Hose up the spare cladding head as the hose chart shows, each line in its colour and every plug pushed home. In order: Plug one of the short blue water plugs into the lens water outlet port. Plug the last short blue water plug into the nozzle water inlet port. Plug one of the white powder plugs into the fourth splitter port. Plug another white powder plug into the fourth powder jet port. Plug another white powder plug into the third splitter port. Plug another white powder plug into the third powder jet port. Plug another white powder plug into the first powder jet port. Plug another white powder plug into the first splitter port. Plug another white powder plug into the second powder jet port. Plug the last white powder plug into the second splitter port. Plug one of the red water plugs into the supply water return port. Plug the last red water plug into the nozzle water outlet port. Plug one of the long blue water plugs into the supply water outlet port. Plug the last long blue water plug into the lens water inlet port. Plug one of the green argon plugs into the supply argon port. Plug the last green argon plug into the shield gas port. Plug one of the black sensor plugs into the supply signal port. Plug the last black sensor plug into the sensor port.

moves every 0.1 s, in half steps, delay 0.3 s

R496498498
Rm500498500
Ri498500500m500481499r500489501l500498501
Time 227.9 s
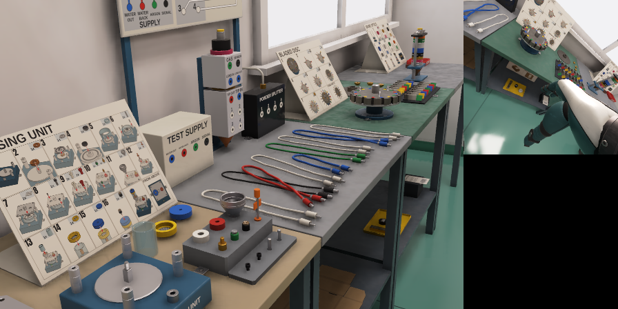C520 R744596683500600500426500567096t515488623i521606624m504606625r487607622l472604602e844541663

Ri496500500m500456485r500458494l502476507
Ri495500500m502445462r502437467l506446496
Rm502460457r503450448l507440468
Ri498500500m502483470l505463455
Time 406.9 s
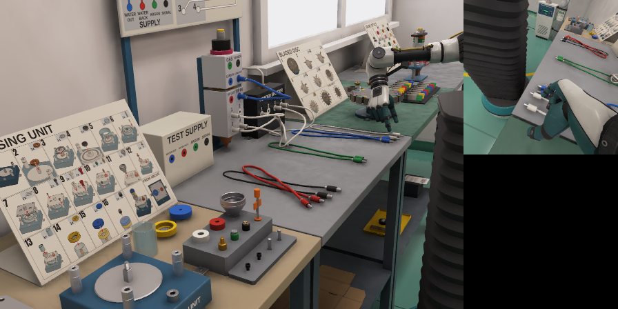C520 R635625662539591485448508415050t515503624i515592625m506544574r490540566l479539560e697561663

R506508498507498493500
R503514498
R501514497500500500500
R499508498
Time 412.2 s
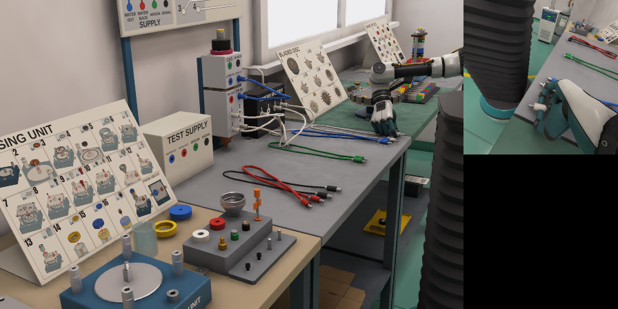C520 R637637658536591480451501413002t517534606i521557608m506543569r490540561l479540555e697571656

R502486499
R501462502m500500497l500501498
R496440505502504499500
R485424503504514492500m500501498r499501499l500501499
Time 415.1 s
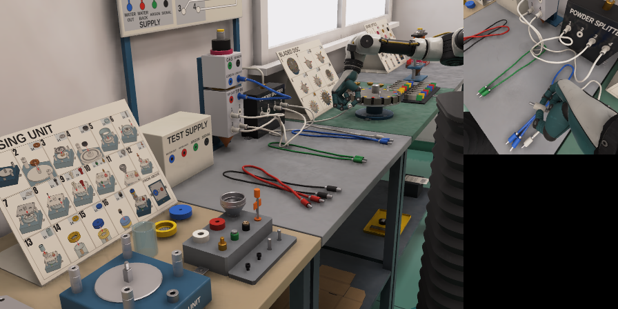C520 R595609656532579447411544512003t518534606i518558608m507545562r490543556l478542551e683562664

B499502527
hold
hold
hold
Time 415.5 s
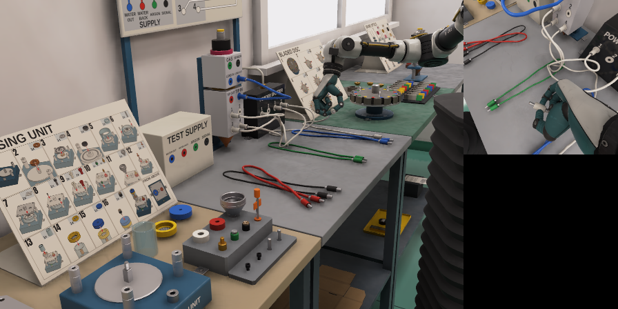C520 R579609642540579453410544498003t518534606i518558608m507545562r490543556l478542551e664563663

hold
hold
hold
hold
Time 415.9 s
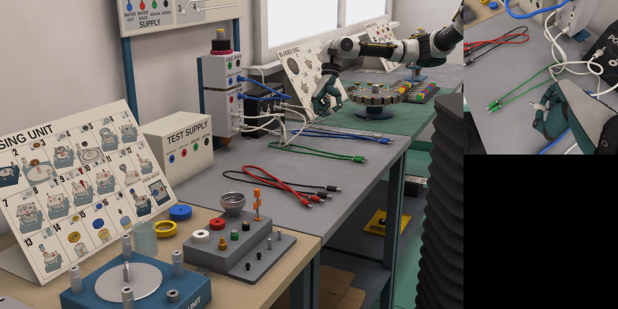C520 R578609642540579453410544497003t518534606i518558608m507545562r490543556l478542551e662563662

hold
R489492502503514498500
R476488507505530497500
R465484509508546497500
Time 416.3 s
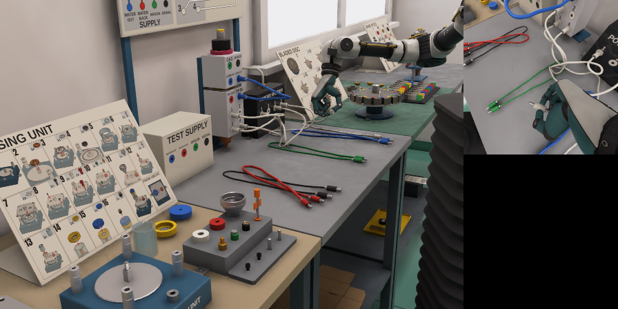C520 R578609642540579453410544498003t518534606i518558608m507545562r490543556l478542551e662562662

R459482511508558497500
R456480510503562498500t501511494i502489494
R456480510500562500500
R460482508496562501500t502514492i503487492
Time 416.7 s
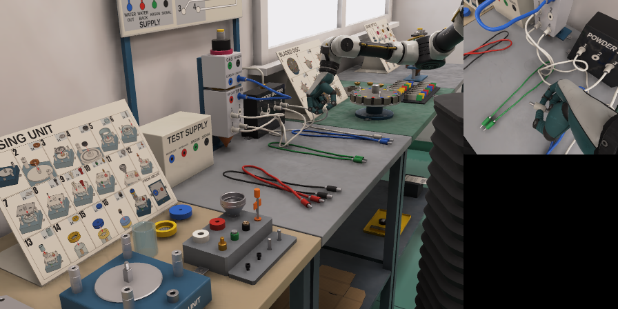C520 R572607644528580447414546523003t518534606i518558608m507545562r490543556l478542551e661564661

R461484507491564501500t502516491i503485491
R462488504484562501500t502512494i503489493l500500499
R462490501479562502500t502509496i502490495
R463494498474562501500
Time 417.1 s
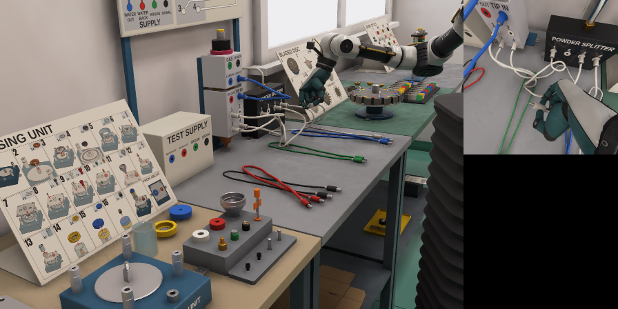C520 R561604646501579438434547559002t518534606i518558608m507545562r490543556l478542551e658569658

R463498496468558500500t502511494i498489493l501500500
R461498492461556500500t502510495i500490494
R458500487458554499500
R454502482455552501500
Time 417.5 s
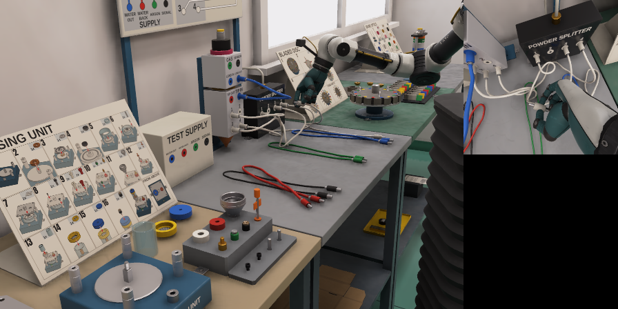C520 R552602646470567432466559573002t518534606i519558608m507545562r490544556l478542550e655575654

R450504476452548503500t502511495i502489494
R447504471450546505500t501511494i502487493
R442504464448542506500t501512494
R439506452446536505500t501511495i500488494
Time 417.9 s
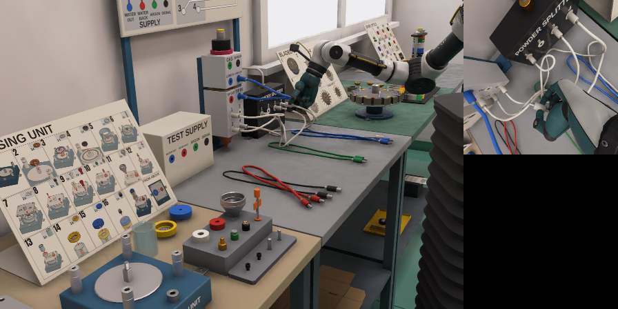C520 R541602643442544431493581558002t518534606i518558608m507545562r490544556l478542550e650580648

R438508440447530504500t503512494
R439508442456522503500t504515492i495488493
R446504455468514502500t503512494i499488493
R460498483t503514492i500485491
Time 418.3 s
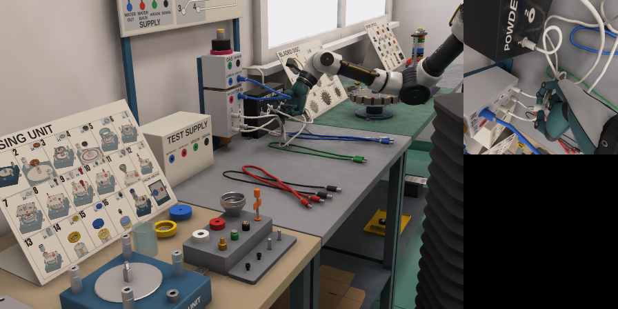C520 R527603635422515439502598522002t515534606i524556608m507545562r490544556l478542550e643586639

R478496507t504517491i502483490
R491496511t504519489i503481487
Rt504521487i503479485
R501496497t504523485i504477483
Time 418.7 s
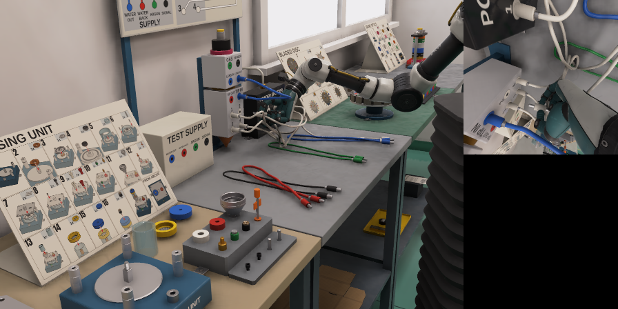C520 R516604629417503444502600503002t516534606i520557608m507544562r490544556l478542550e633589629

Rt505524485
hold
Rt505524484i504477483
hold
